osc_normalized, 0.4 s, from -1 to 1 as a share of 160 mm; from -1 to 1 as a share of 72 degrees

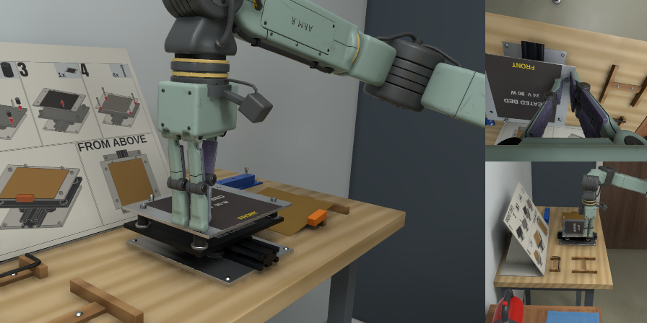R 366 551 83, 0 0 -100, -73 68 0, 13. Base. Camera -159 628 259, 95 -24 -21, -23 -97 5

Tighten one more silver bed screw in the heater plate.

[-0.011, 0.001, -0.001, 0.000, -0.001, 0.183, 0.79, 0.000, 0.000, 0.000]
